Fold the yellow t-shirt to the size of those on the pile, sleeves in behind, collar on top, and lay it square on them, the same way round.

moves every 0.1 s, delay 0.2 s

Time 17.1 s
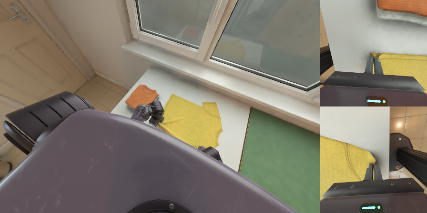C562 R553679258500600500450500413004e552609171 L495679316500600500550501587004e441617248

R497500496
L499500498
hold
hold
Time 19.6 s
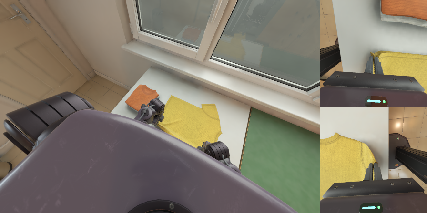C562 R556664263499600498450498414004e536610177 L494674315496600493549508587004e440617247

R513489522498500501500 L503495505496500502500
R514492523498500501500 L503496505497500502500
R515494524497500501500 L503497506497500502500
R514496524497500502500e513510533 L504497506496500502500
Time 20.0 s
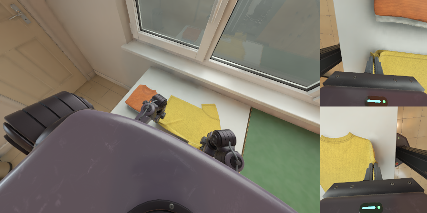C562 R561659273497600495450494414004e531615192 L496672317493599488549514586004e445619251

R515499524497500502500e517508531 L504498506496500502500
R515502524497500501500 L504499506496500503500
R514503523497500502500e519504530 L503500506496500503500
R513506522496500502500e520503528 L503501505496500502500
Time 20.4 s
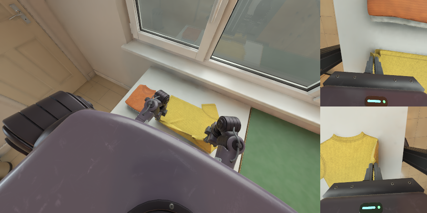C562 R568658284494599489450488414004e535619207 L497672320490598482549521585004e450620255

R512509521496501502500e518501529 L503502505496500502500
R512511519496501503500e515499528 L502502505496500503500
R511512517495500503500 L502503504496500503500
R509514515495500503500 L502504503496500502500
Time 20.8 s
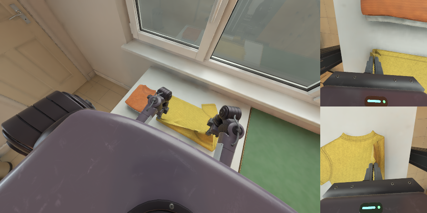C562 R573661294490598483450480416004e543620220 L499672323486596476548528583004e454621261

R507516512495500503500 L502504502496500502500
R505516509495500503500 L502504501496500502500
R504515506495500503500 L501504501496500502500
R503514504495500502500 L500504501496500502500
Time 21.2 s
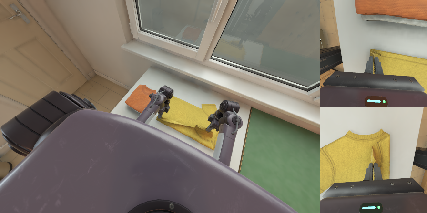C562 R577668300485596475452471418004e549619230 L500674324482594470546535581004e458621265

R502512502496500502500 L500503500497500502500
R501509500497500502500 L499502499
R500506499498500501500 L499502499499500501500
R500503499
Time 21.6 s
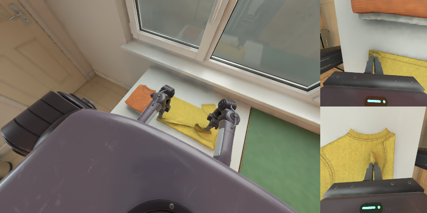C562 R578674302481593468453463420003e553617236 L500676325480591465545541579004e460621268

hold
R499500499500500501500
hold
hold
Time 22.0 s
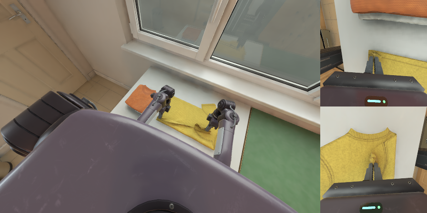C562 R579676302481592467453462420003e554617237 L500677325479591464545542579004e461621269

R500499499
R500499499500500500528 L500500499499500500528
R500500500
R500501501 L500500500
R501501501499499500500 L500500501
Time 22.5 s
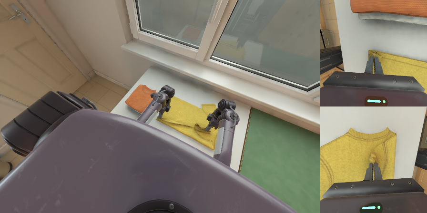C562 R578676302480592467453461420003e554617238 L500677325479591463545542579004e461621269

R501501502 L501501501
R502501503501499500500 L502501502501500500500
R503500504502500499500 L502500503502500499500
R503500506503500498500 L503500505504500498500
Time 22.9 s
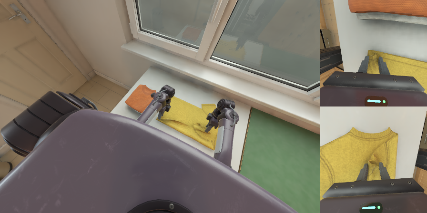C562 R579677303480592466454460420031e555616239 L500677325479591463545542579032e461621270

R503500507505500497500 L504500506505500497500
R504500508505500497500 L504500507505500497500
R505499509505500498500 L504499508506500497500
R506499510505500498500 L505499509506500497500
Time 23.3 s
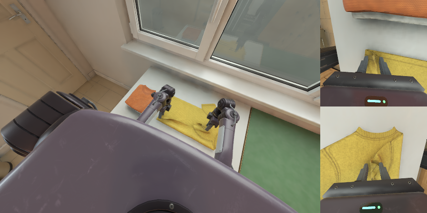C562 R581677306484594471453466418031e556616239 L502678328482593469546536581032e461621270

R507499510505500497500 L506499509505500496500
R507499511504500497500 L506499509505500496500
R506499510504500498500 L506499509505500497500
R505499508503500498500 L504499507504500498500
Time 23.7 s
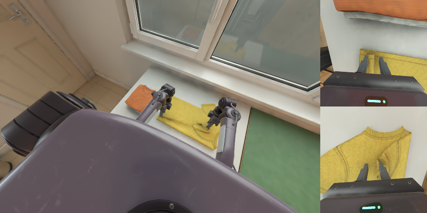C562 R583677310487596477452473416031e557616239 L504677332486596475548528583032e460621270

R503499504502500499500 L502498504503500499500
R501499502 L501499502
hold
hold
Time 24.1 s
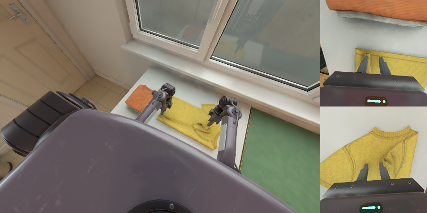C562 R585677314489598481452478415031e559615241 L506677335489598482549521585032e460621271

R498496497501500499476 L499497498
R496493494502500498500 L499495497501500499500
R493490490503500498500 L499494496503500498500
R491489487504501498500 L498494495503500498500
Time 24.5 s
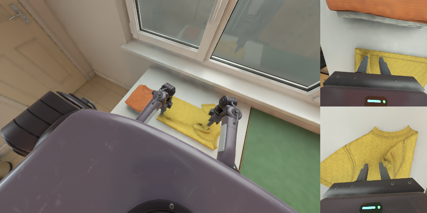C562 R585676314490598482452480415031e558616240 L506677335490598482549521585032e460621271

R489491485504501498500 L497494495504500498500
R488495483504500498500 L497495495504500498500
R488499481504500497500 L498497495504500498500
R487501480505500497500 L499498495504500497500
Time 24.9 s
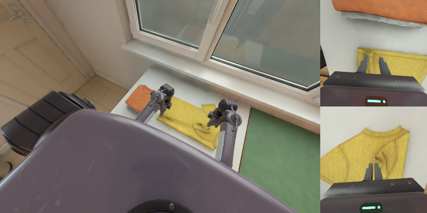C562 R582672309493599487450485415005e554619232 L505674334492599486549516586032e457621267

R488502481505500497500 L499499495504500497500
R489503483505500497500 L499501496503500498500
R491505486 L499504496503500498500
R493507489502500499500 L499506496503500498500
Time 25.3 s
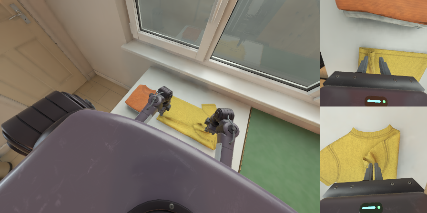C562 R576672301497600495450494414005e549621219 L505674332496600493550508586032e453621263

R494509492502500499500 L498507497503500498500
R495510494 L499508497503500499500
R497509496501500500500 L499507497503500499500
R499506498 L499505498
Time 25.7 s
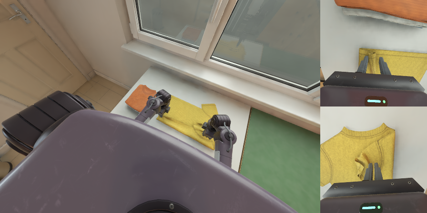C562 R573676296500600499450499413005e549621210 L504677331499600498550503587032e450621260

R499503499
hold
hold
R500499499500500499500
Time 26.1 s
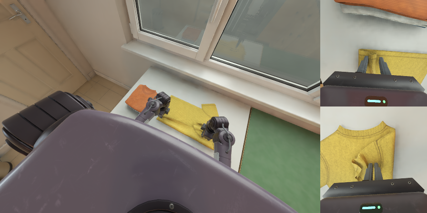C562 R572679296500600500450500413005e549621209 L504679330500600499550501587032e448621260

hold
hold
R501500501 L501500500
R502500503 L501501502
R504500506501500501500 L502501504501500499500
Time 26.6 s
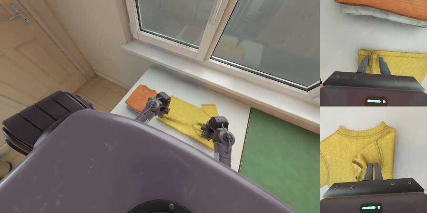C562 R572679296501600500450500413005e550621209 L504679330500600499550501587032e448621260

R505501508 L503501504
R506500510 L503501505
R507500511 L503500506
R507500512 L504499506
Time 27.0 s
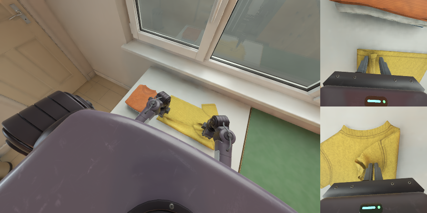C562 R574679298500600501450500413005e550621211 L505679332501600500550500587032e449621261

R506500511 L504499506
R507499512 L504499506
R507499512 L503499506
R507500512 L503500506
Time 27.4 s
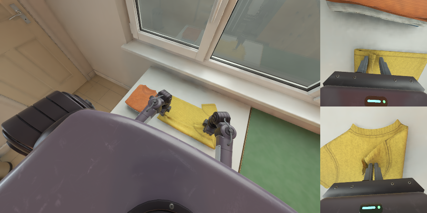C562 R577679304500600500450500413005e552621217 L507679335501600500550500587032e451621263

R507500512 L504500506
R507499513 L504499507
R507499513 L504499506
R506499512 L503499505
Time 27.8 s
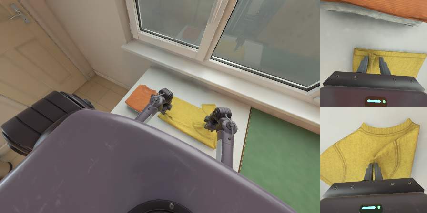C562 R580680309500600500450500414005e555620223 L508679337501600500550500587032e453621266

R505499511 L503499505
R504499508 L502499504
R503499505 L501499502
hold
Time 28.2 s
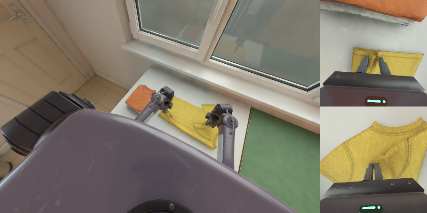C562 R583680315500600500450500414005e557619229 L510679341501600500550500587032e455621269

R500499500 L500499500
hold
hold
L500500499
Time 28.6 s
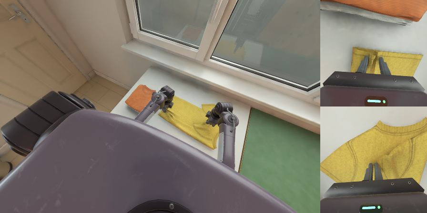C562 R584679317500600501450500413005e558619230 L511679342501600500550499587032e455621269

L500500499502500499500
L499500499504500498500
L499500499506500497500
L499501498507501496500
L499501499508501496500
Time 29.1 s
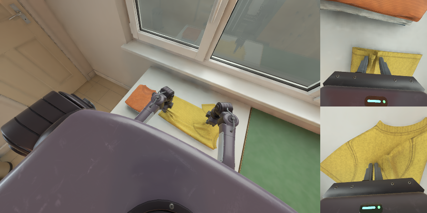C562 R584680317500600501450500413005e558619230 L511679341502600503550496587032e454621268

L499500499507500496500
L499500499506500497500
L500500498505500498500
L499500498
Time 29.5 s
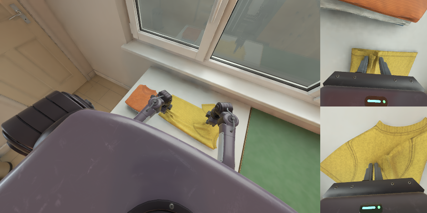C562 R584679317500600501450500413005e558619230 L511680341508599514550484585032e447621265

L498501497
L497501496
L497500495
L496500494
